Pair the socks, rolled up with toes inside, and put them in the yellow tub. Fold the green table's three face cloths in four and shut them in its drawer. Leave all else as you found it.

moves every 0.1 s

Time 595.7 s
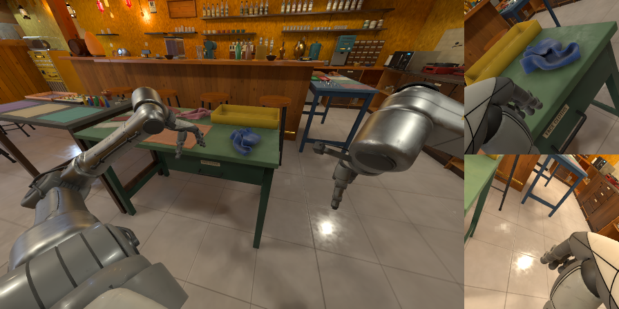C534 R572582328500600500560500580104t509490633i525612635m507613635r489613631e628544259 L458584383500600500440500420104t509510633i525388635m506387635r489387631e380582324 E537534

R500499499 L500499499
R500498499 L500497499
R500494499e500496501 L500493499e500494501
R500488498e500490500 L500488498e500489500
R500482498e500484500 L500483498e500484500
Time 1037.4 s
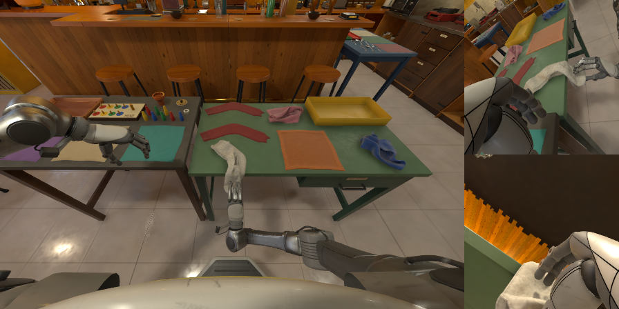C550 R500668340500503600500400503041t514522634i525580635m507580635r489580631e568641272 L414605333500600500413500450069t512492634i525406635m507407635r489406631e345557249 E500550

Rt500498500i500502500m500502500r500502500
R500499499501500500500t499495500i500504500m500504500r500504500
R501499499501500500500t500498500i500502500m500501500r500501500
R501499500501500500500t499495500i500505500m500505500r500505500
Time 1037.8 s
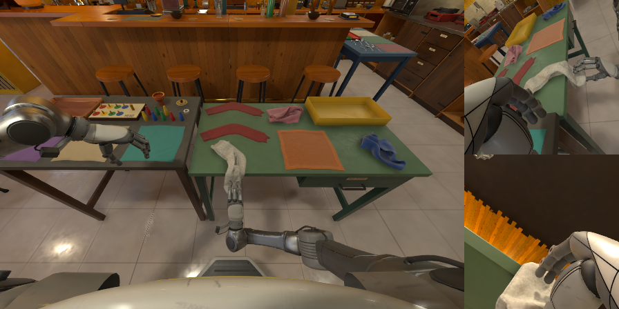C550 R500668340500502600500400502049t513518634i525584635m507584635r489584631e567641272 L414605333500600500413500450069t512492634i525406635m507407635r489406631e345557249 E500550

R501499501t500498500i500502500m500502500r500502500
Rt499495500i500504500m500505500r500505500
R501499501501500500500t500498500i500501500m500501500r500502500
R501499502t499496500i500505500m500504500r500505500
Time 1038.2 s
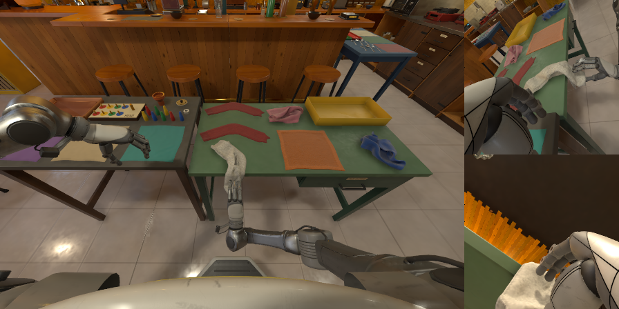C550 R500668340500501600500400501058t513514634i525587635m507588635r489588631e567641273 L414605333500600500413500450069t512492634i525406635m507407635r489406631e345557249 E500550

R501498504t500498500i500502500m500502500r500502500
R501499504t499495500i500505500m500505500r500504500
R501499504t500498500i500502500m500502500r500501500
R500499504t499496500i500505500m500505500r500505500
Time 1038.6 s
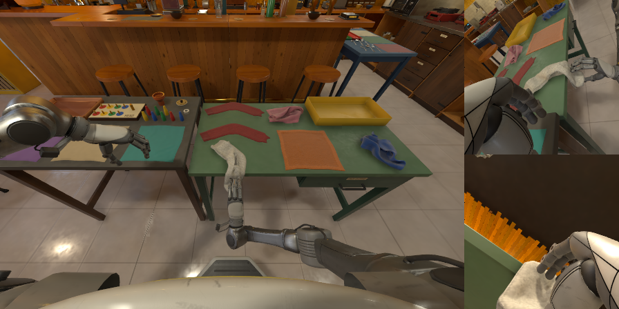C550 R500668342499501600500400501066t512510634i525592635m507592635r489592632e566641274 L414605333500600500413500450069t512492634i525406635m507407635r489406631e345557249 E500550

R500499505501500500500i500502500m500503500r500503500
R501499506t499495500i500505500m500505500r500506500
R501499507t500497500i500502500m500502500r500502500
R501498508t499495499i500505500m500505500r500505500
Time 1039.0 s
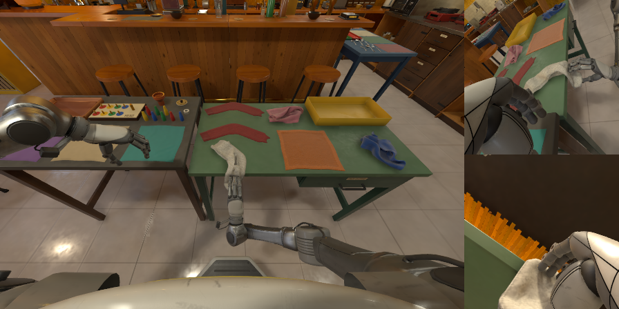C550 R500667345500500600500400500074t511506634i525596635m507596635r488597632e565641275 L414605333500600500413500450069t512492634i525406635m507407635r489406631e345557249 E500550

R500498510t499493499i500507500m500507500r500507500
R501499514t498490500i500510500m500511500r500510500
R501499519t498489500i500513499m500515500r500510500
R501499527t498490499i500514498m500519500r500510499
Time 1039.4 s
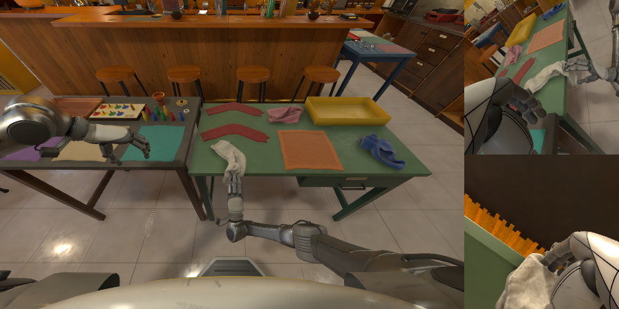C550 R500667350500498600500400498099t509494634i525610635m507609635r488608632e563640278 L414605334500600500413500450069t512492634i525406635m507407635r489406631e345557250 E500550

R501500527t500501500i500500501m500503501r500499500
R501499519t500501500i500498501m500500501r500498500
R501500514t500499499i500495502m500498500r500502500
R502502513t499491497i499496502m500503498r500509497
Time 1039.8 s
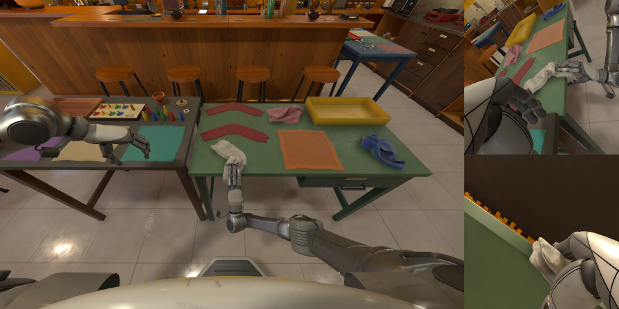C550 R499666358499498600500400498104t509492633i525622631m507614635r488611631e560638281 L414605334500600500413500450069t512492634i525406635m507407635r489406631e345557250 E500550

R502503512t499490496i500501499m500507496r500511495
Rt499489494i500501497m500509494r500510494
Rt499488495i500502495m500510493r500509494
Rt499488494i500505491m500511492r500509494
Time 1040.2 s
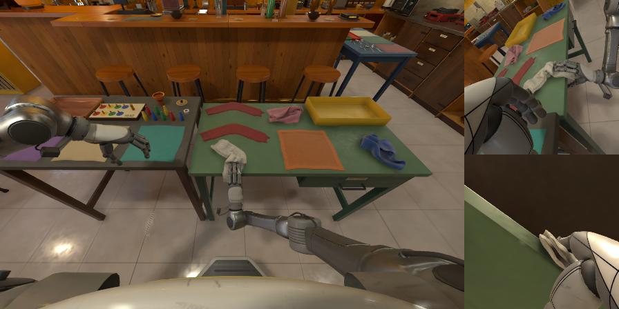C551 R500667360499500600500400500104t507479628i525626627m507624629r488624625e559637282 L414605334500600500413500450069t512492634i525406635m507407635r489406631e345557249 E500550

Rt499489492i500510488m500511491r500511491
Rt499490492i500512489m500511491r500511491
Rt499488490i500511492m500511490r501508493
Ri500507496m500509492r500509492
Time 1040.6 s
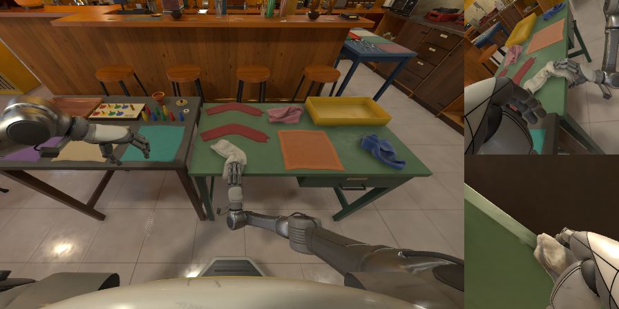C550 R500667360499500600500400500104t506465620i525639613m507638617r488637614e559638282 L414605333500600500413500450069t512492634i525406635m507407635r489406631e345557249 E500550

Rt500496495r500506494
Rt500500499i500498503m500498501r500501499
R501498498t500499499i500499501m500498501r500499500
R501497497t500502501i500499501m500498502r500498502
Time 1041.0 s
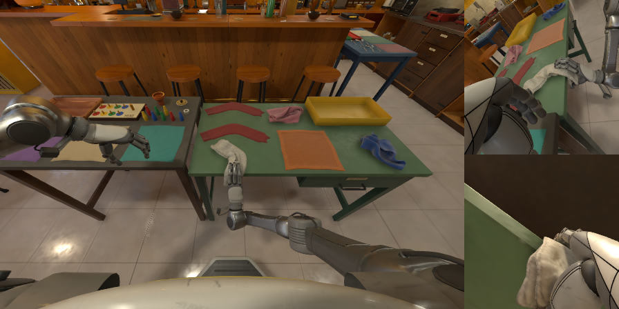C551 R500667360500500600500400500104t506462615i525640614m507640614r489641610e559638282 L414605333500600500413500450069t512492634i525406635m507407635r489406631e345557249 E500550

R501496496t500501500m499500500r500497503
R501495495t499506505i500496503m500498501r500495505
R501494494t499511507i500492505m500496502r500495505
R501493493t499511507r500496503
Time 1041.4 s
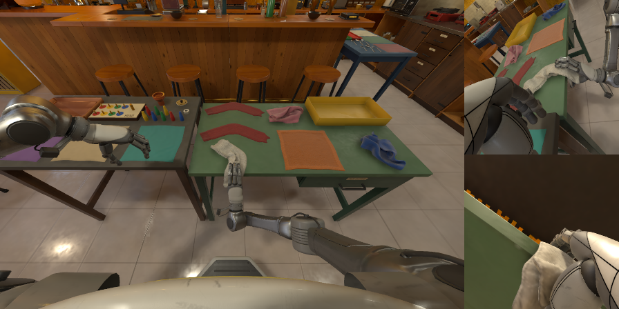C551 R500665358500500600500400500104t506468620i525637616m507639615r489636615e562638281 L414605333500600500413500450069t512492634i525406635m507407635r489406631e345557249 E500550

R501493492t500500499i500500501m500499502
R501493491500500500500t500498501i500500503m500496505r500496504
R501493490t500501502i500496505m500493507r500496504
R501493489t501506505i500491508m500490509r500494505
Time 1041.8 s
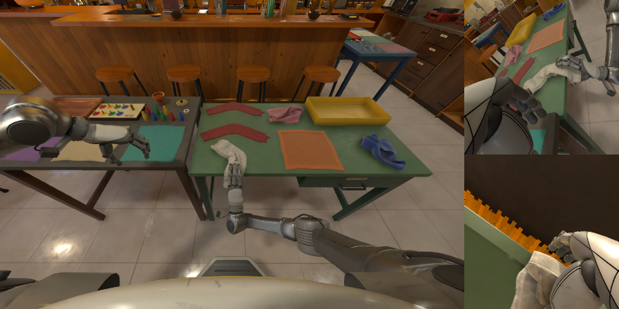C551 R500663355500501600500400501104t507471623i525634620m507634621r489632619e566638280 L414605333500600500413500450069t512492634i525406635m507407635r489406631e345557249 E500550

R501494488t501509504i500489508m500489508r500494504e506500500
R500494488t501509504i500489508m500489508r500493505
R500495489i500489507m500489507r500492506
R501496489i500494503m500495503r500490506
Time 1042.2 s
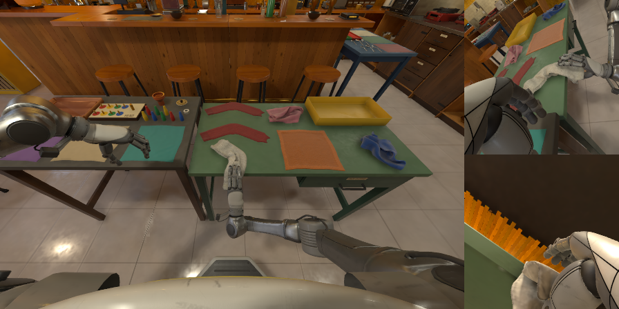C551 R500661351500501600500400501104t508481629i525620631m507620631r489624625e568638280 L414605333500600500413500450069t512492634i525406635m507407635r489406631e345557249 E500550

R501497488t500502500i500494503m500495503r500489506
R501498488t500503501i500494503m500494503r500494503
R501498488t501506503i500491503m500491502r500496502
R501498489t501507504i500490502m500494501r500495501
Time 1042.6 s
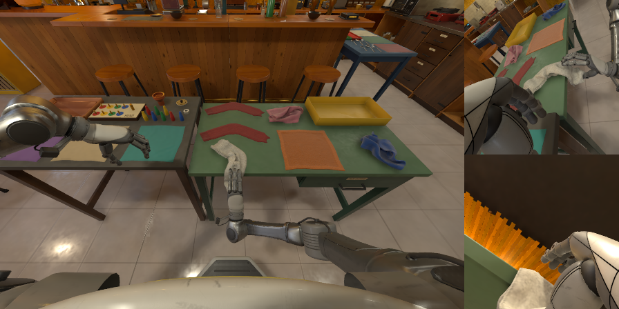C550 R500660346500501600500400501104t508485631i525612635m506612635r489614631e570639278 L414605333500600500413500450069t512492634i525406635m507407635r489406631e345557249 E500550

R500498490t501509503i500492501m500494500r500492501
R501499492t501510502i500494500m500494500r500493500
R501499495t502510501i500495500m500494500r500493500
R501500497t501509500i500495500m500494500r500495500
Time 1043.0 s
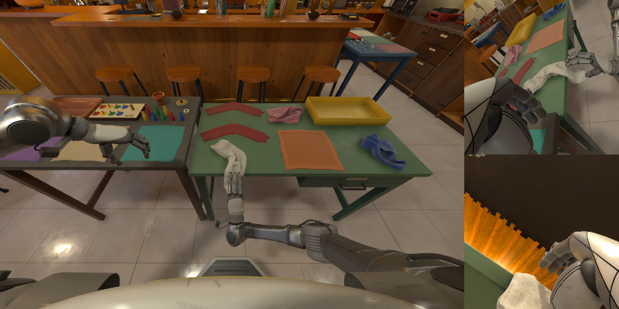C550 R500660343500500600500400500089t510497634i525602635m506604635r489605631e571639277 L414605333500600500413500450069t512492634i525406635m507407635r489406631e345557249 E500550

R501501499499500500500t501509500i500495500m500494500r500493500
R501502499t502509500i500493500m500493500r500494500
R501503499t501504500m500492500r500493500
R500503499499500500500t501505500i500494500r500495500
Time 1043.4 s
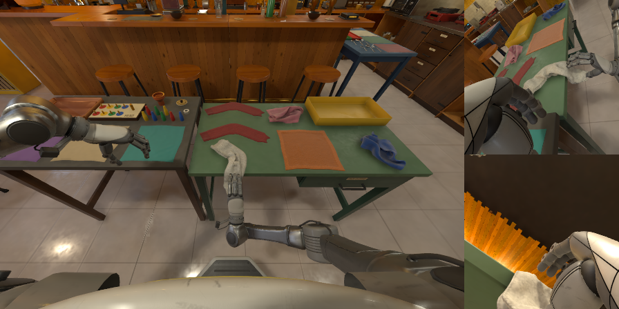C550 R500661343499501600500400501071t512507634i525594635m506596635r489597631e571639276 L414605333500600500413500450069t512492634i525406635m507407635r489406631e345557249 E500550

R500504500t501504500i500495500m500493500r500493500
R501504500t501506500i500494500m500494500r500494500
R501505499499500501500t501507500i500492500m500492500r500492500
R501504499t501509500m500491500r500491500
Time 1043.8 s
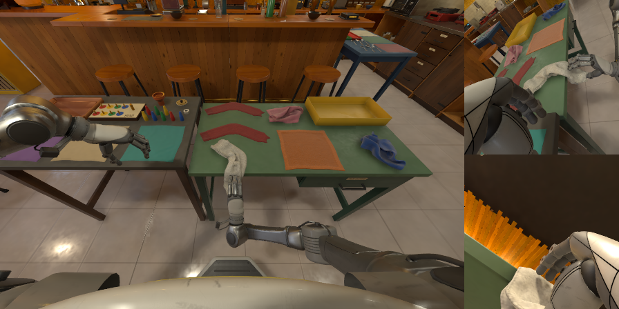C551 R500663343500503600500400503057t513513634i525587635m506587635r489588631e570640275 L414605333500600500413500450069t512492634i525406635m507407635r489406631e345557249 E500550

R501504499499500500500t502510500i500493500m500490500r500490500
R501504499t502510500i500494500m500495500r500495500
R501504499499500500500t502509500i500492500m500496500r500495500
R500504500t501509500m500494500r500493500
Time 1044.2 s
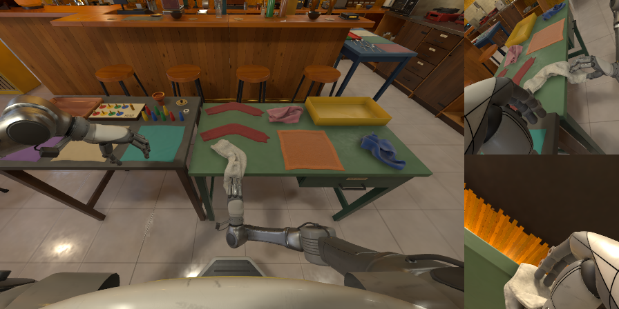C550 R500665343499504600500400504037t514525634i525578635m506578635r489579631e569640275 L414605333500600500413500450069t512492634i525406635m507407635r489406631e345557249 E500550

R501504500498500500500t501508500i500493500m500491500r500490500
R501503500t500503500i500494500m500490500r499490500
R501503500t500503500i500492500m500490500r499495500
R501504500499500500500t500502500i500495500m500495500r500494500
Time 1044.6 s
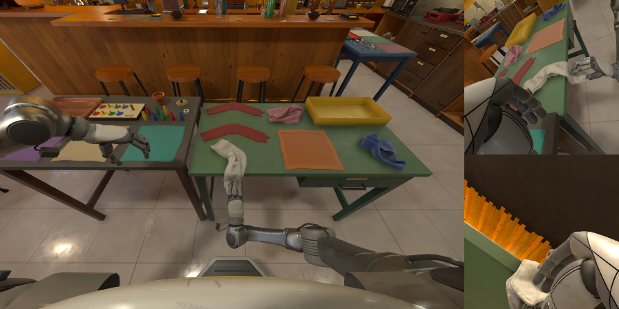C550 R500667343499506600500400506020t515532634i525569636m506567635r488568632e569640274 L414605333500600500413500450069t512492634i525406635m507407635r489406631e345557249 E500550

R501504500t500503500i500495500m500495500r500495500
R501503500t501504500i500495500m500495500r500494500
R500502500t501504500i500495500r500494500
R500501499499500500500t501504500i500494500m500495500r500494500
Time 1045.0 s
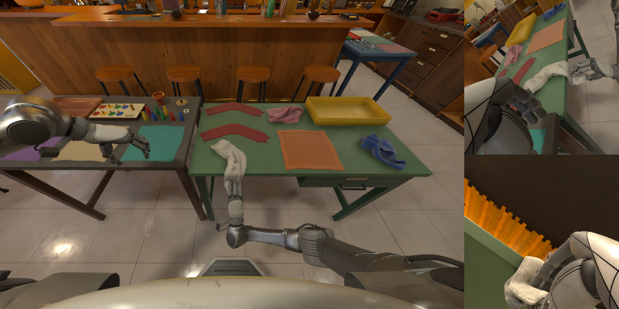C550 R500668344499507600500400507010t516536634i525563636m506561635r488561632e568641274 L414605333500600500413500450069t512492634i525406635m507407635r489406631e345557249 E500550

Rt501504500i500494500m500495500r500494500
Rt501504500i500494500m500495500r500494500
Rt501504500i500494499m500494499r500494500
Rt501505500i500493499m500494499
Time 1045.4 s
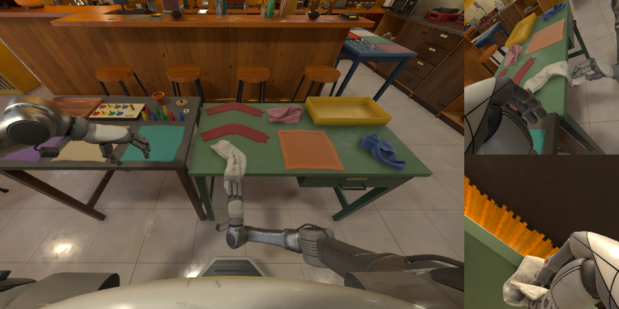C550 R500669343499508600500400508002t516538635i525557636m506556636r488554632e568641274 L414605333500600500413500450069t512492634i525406635m507407635r489406631e345557249 E500550

R501499500t501507500
Rt501509497i498495498m500496498
Rt502519493i497490496m499493496
Rt503527490i496486494m499490495
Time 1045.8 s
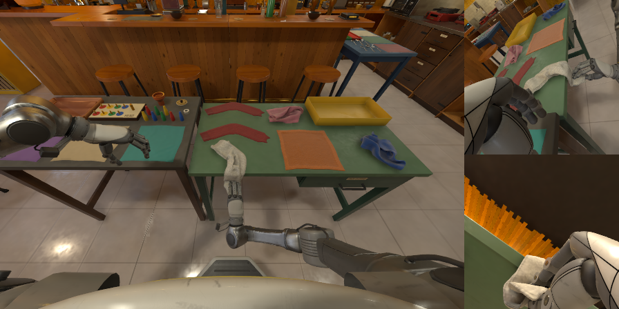C550 R500669344499508600500400508000t517539635i525555636m506555636r488552632e568641274 L414605333500600500413500450069t512492634i525406635m507407635r489406631e345557249 E500550

Rt503527490
Rt503526490
Rt503526490
Rt503526490
Rt503526490
Rt503526490
Rt503526490
Rt503526490
Rt503526490
Rt503526490
Rt503526490
Rt503526490
Rt503526490
Rt503526490
Rt503526490
Rt503526490
R501498497t503526490
R501495495499500500500t503526490
R501491492t503526490
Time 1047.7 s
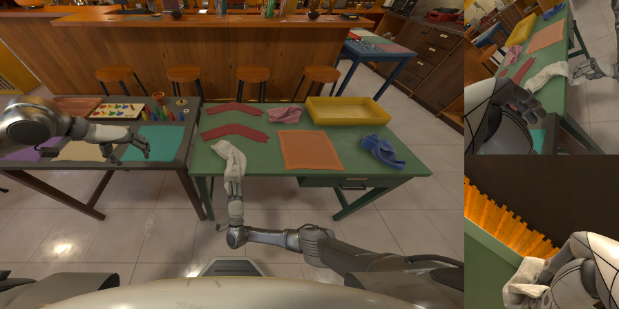C551 R500668343500508600500400508000t517540635i525555636m506555637r488552632e569641273 L414605333500600500413500450069t512492634i525406635m507407635r489406631e345557249 E500550

R501487490498500501500t503526490
R501483488497500501500t503526490
R500480489496500500500t503526490
R501477493497500500500t503526490
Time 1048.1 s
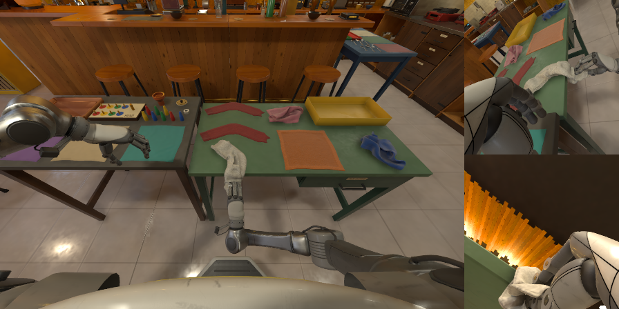C550 R500662339500513599500401513000t517539635i525555636m506555637r488552632e575640272 L414605333500600500413500450069t512492634i525406635m507407635r489406631e345557249 E500550

R502475497497500500500t503526490e514495505
R502474499497500500500t503526490e513494507
R503473499497500500500t503526490e513494506
R503473499498500500500t503526490e512495505
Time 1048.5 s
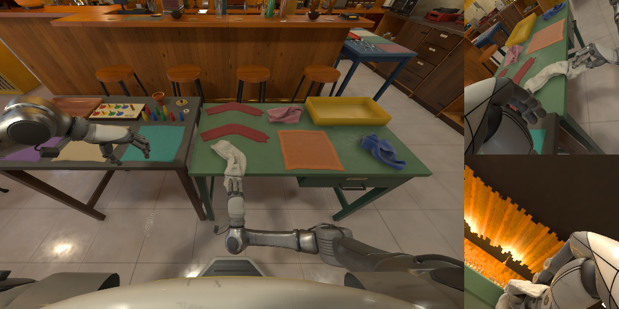C551 R500652338500518598500402518000t517539635i525555636m506555637r488552632e581638274 L414605333500600500413500450069t512492634i525406635m507407635r489406631e345557249 E500550

R504475499498500500500t503526490i496486494
R503477502498500501500t503526490
R504478505498500501500t503526490
R503480510499500500500t503526490
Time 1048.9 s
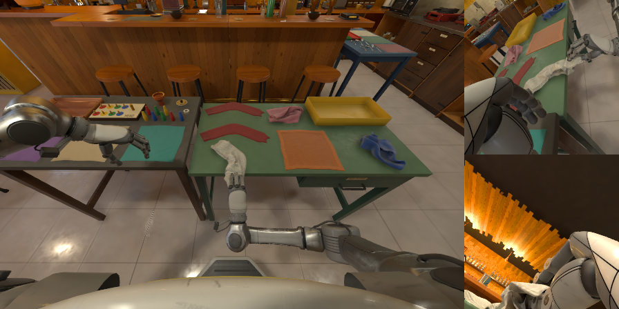C550 R501642339500522598500402522000t517540635i524555636m506555637r488552632e586636276 L414605333500600500413500450069t512492634i525406635m507407635r489406631e345557249 E500550

R503481516499500500500t503525490
R503482520498500500500t503525490
R502482521498500500500t503525490
R502482520499500500500t503525490e502491516
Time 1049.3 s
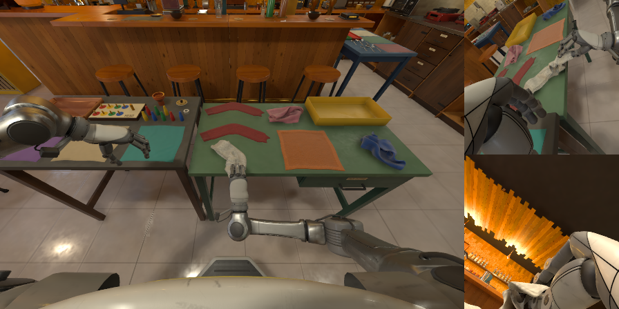C551 R502635347500525597500403525000t517540635i524555636m506555637r488552632e588634280 L414605333500600500413500450069t512492634i525406635m507407635r489406631e345557249 E500550

R502482518t503525490
R502482517499499500500t503525490
R501481516t503525490
R501481516500499500500t503525490
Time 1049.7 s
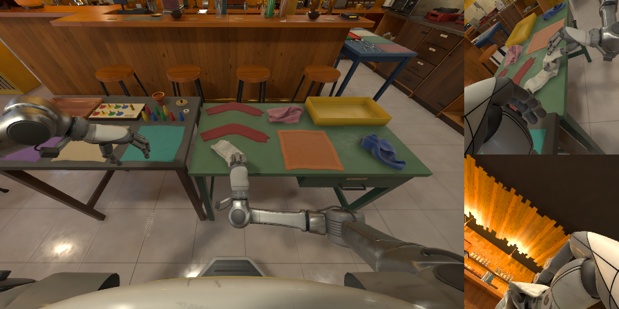C551 R502628354499526596500404526000t517540635i524555636m506555637r488552632e589630285 L414605333500600500413500450069t512492634i525406635m507407635r489406631e345557249 E500550

R501481516501499501500t503525490
R501481516501498501500t503525490
R501481515t503525490
R501481516500499500500t503525490e503489515
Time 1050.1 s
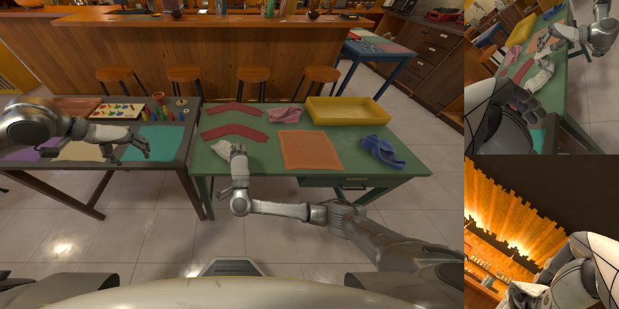C551 R502620361497526597500403526000t517540635i524555636m506555637r488552632e590627290 L414605333500600500413500450069t512492634i525406635m507407635r489406631e345557249 E500550

R502481516500499500500t503525490
R501482515t503525490
R501484512500499500500t503525490
R501486509500499500500t503525490
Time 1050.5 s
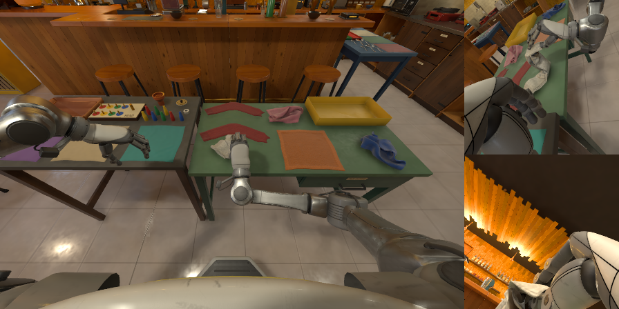C551 R502613368496526596499403526000t517540635i524555636m506555637r488552632e590623295 L414605333500600500413500450069t512492634i525406635m507407635r489406631e345557249 E500550

R501490507t503525490
R501494504t503525490
Rt503525490
Rt503525490
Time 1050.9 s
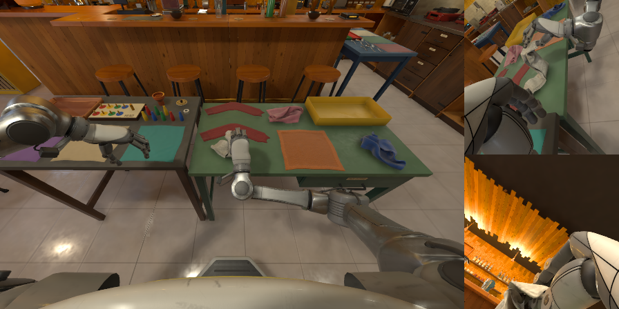C551 R502611370495526596499403526000t517540635i524555636m506555637r488552632e591622296 L414605333500600500413500450069t512492634i525406635m507407635r489406631e345557249 E500550

Rt503525490
Rt503525490
Rt503525490
Rt503525490
R501497501500499500500t503525490
R501494504t503525490
R501490507t503525490
R500487509500499500500t503525490
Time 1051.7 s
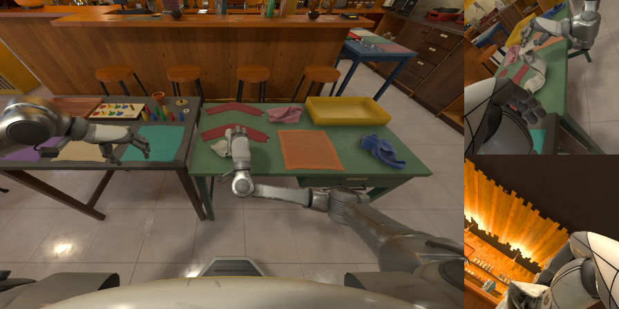C551 R502609372494526596499403526000t517540635i524555636m506555637r488552632e591621298 L414605333500600500413500450069t512492634i525406635m507407635r489406631e345557249 E500550

R500483511t503525490e501489512
R500481512501499500500t503525490
R500479513501498500500t503525490
R499479513t503525490
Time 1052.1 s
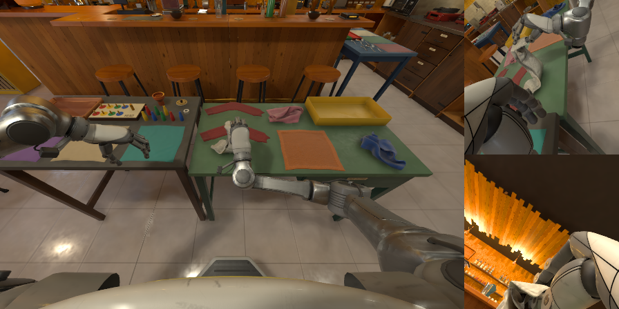C551 R502602377493525596498403525000t517540635i524555636m506555637r488552632e591616302 L414605333500600500413500450069t512492634i525406635m507407635r489406631e345557249 E500550

R499478512500498500500t503525490
R498478511t503525490
R498477510500498500500t503525490e498488512
R498478509t503525490e499487512
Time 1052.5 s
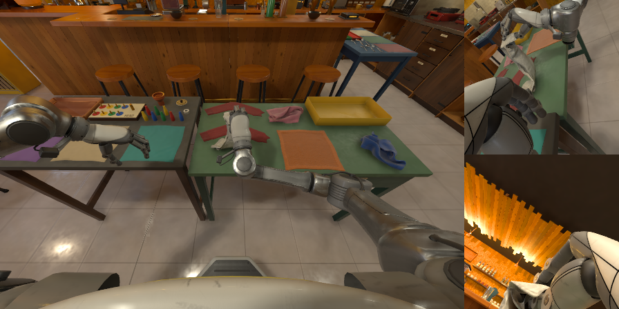C551 R501593383491526596497403526000t517540635i524555636m506555637r488552632e591612306 L414605333500600500413500450069t512492634i525406635m507407635r489406631e345557249 E500550

R498477508t503525490e499487512
R498478507500499500500t503525490
R498477507501498501500t503525490
R498477506501498501500t503525490
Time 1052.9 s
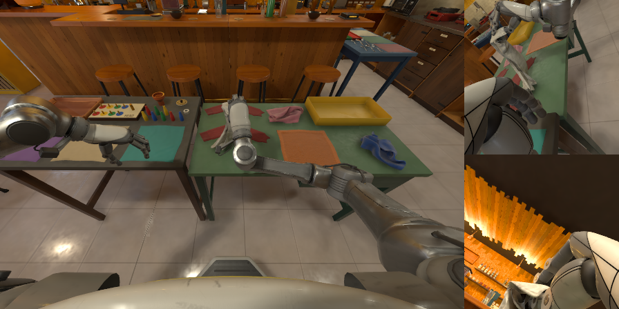C551 R499584386489526596497403525000t517540635i524555636m506555637r488552632e590608310 L414605333500600500413500450069t512492634i525406635m507407635r489406631e345557248 E500550

R498476506500498500500t503525490
R497476506t503525490e497487511
R496476505500499500500t503525490e496486512
R496476505501499500500t503525490
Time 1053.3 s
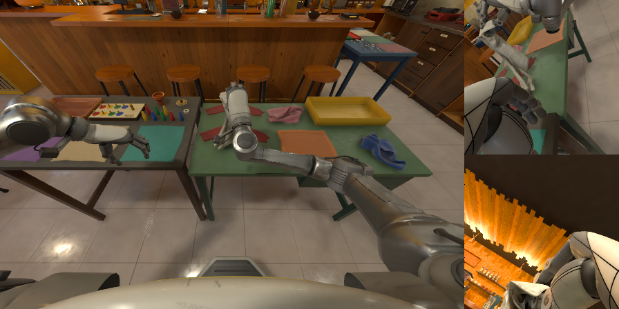C551 R497575389487526596496403526000t517540635i524555636m506555637r488552632e589603315 L414605333500600500413500450069t512492634i525406635m507407635r489406631e345557248 E500550

R496476504501498500500t503525490
R496476504t503525490
R495475503500498500500t503525490
R494475503t503525490e494487510
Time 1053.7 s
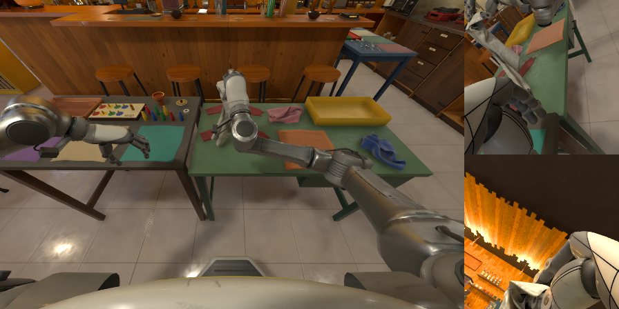C551 R495565391484526595495403525000t517540635i524555636m506555637r488552632e587598318 L414605333500600500413500450069t512492634i525406635m507407635r489406631e345557248 E500550

R495477501t503525490e495486510
R496480501500499501500t503525490
R497485500t503525490
R498488500t503525490
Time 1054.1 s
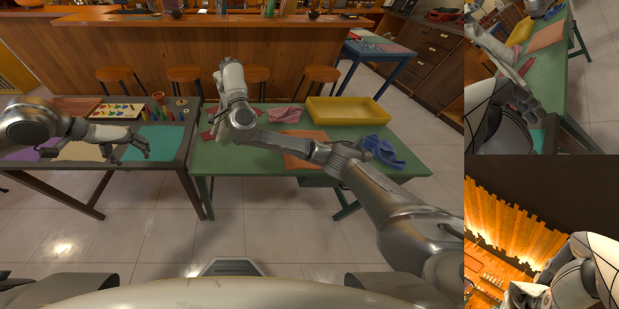C551 R493557392483526595496403525000t517540635i524555636m506555637r488552632e586594321 L414605333500600500413500450069t512492634i525406635m507407635r489406631e345557248 E500550

R500493499t503525490
R501496499501499500500t503525490
Rt503525490
R501499498500500500500t503525490
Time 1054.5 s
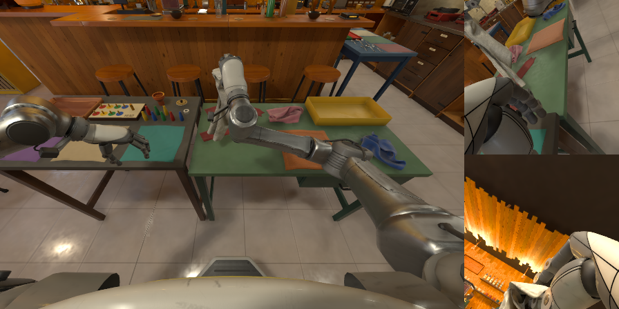C551 R492555393482525595495403525000t517540635i524555636m506555637r488552632e585593322 L414605333500600500413500450069t512492634i525406635m507407635r489406631e345557248 E500550

Rt503525490
Rt503525490
R501499499t503525490
Rt503525490
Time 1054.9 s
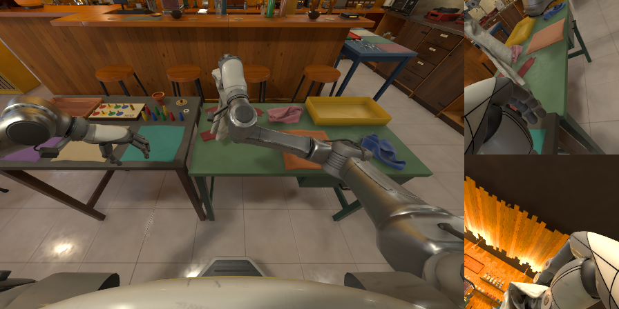C551 R492556392482526595495403525000t517540635i524555636m506555637r488552632e585593322 L414605333500600500413500450069t512492634i525406635m507407635r489406631e345557248 E500550

R502499499t503525490
Rt503525490
Rt503525490
Rt503525490
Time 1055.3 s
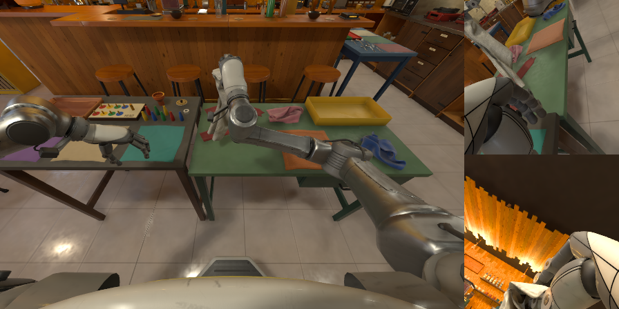C551 R492556392482526595495403525000t517540635i524555636m506555637r488552632e585593322 L414605333500600500413500450069t512492634i525406635m507407635r489406631e345557248 E500550

Rt503525490
Rt503525490
Rt503525490
Rt503525490
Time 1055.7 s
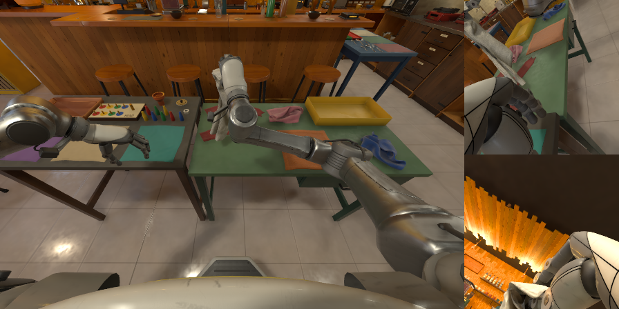C551 R492556392482526595495403525000t517540635i524555636m506555637r488552632e585593322 L414605333500600500413500450069t512492634i525406635m507407635r489406631e345557248 E500550

Rt503525490
Rt503525490
Rt503525490
Rt503525490
